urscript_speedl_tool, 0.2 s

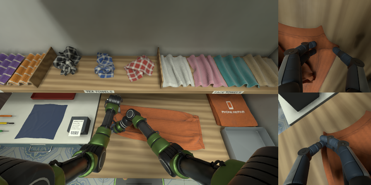R -199 902 321, -59 79 17, 44 14 89, 0, tips 0 -1 144, 12 -4 144, -12 9 146. L -166 912 492, -3 100 0, -7 -1 100, 42, tips 0 30 145, 12 -29 146, -12 -29 147. Base. Head 0 54. Camera 933, 0 82 58, 100 0 0

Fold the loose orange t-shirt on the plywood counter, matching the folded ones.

speedl(in_tool([0.000, 0.000, 0.000, 0.00, 0.00, 0.00]), a=5) # right
rq_move(255) # right
set_thumb([0.000, 0.000, 0.000]) # right
set_index([0.000, 0.000, 0.000]) # right
set_middle([0.000, 0.000, 0.000]) # right
speedl(in_tool([-0.001, -0.001, 0.016, 0.00, 0.00, 0.00]), a=5) # left
rq_move(169) # left
set_thumb([0.000, 0.000, 0.000]) # left
set_index([0.000, 0.000, 0.000]) # left
set_middle([0.000, 0.000, 0.000]) # left
set_base([0.000, 0.000, 0.00])
set_head([0.00, 0.00])
